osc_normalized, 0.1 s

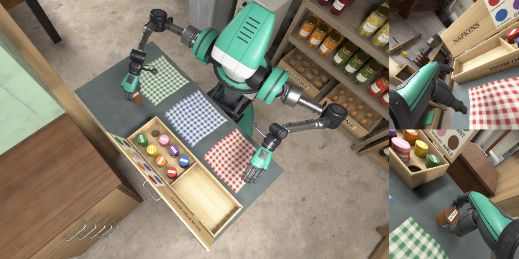R 521 -358 92, 1 1 -100, 99 12 1, 42, tips 15 16 124, 24 74 125, 6 73 125, -10 41 57, -22 41 52. L 522 328 155, 35 2 -94, -94 -7 -35, 96, tips 15 12 123, 21 -106 124, 4 -106 125, -13 -107 122, -28 -104 102. Base. Camera 902 237 1264, -33 -18 -93, -59 81 5

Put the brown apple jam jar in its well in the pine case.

[0.002, 0.009, 0.136, 0.000, 0.000, 0.000, 0.44, 0.000, 0.000, 0.000, 0.000, 0.000, 0.000, 0.000, 0.000, 0.000, 0.000, 0.000, 0.000, 0.000, 0.000, 0.000, 0.000, 0.000, 0.000, 0.000, 0.000, 0.000, -1.00, 0.000, 0.000, 0.000, 0.000, 0.000, 0.000, 0.000, 0.000, 0.000, 0.000, 0.000, 0.000, 0.000, 0.000, 0.000, 0.000, 0.000, 0.000]
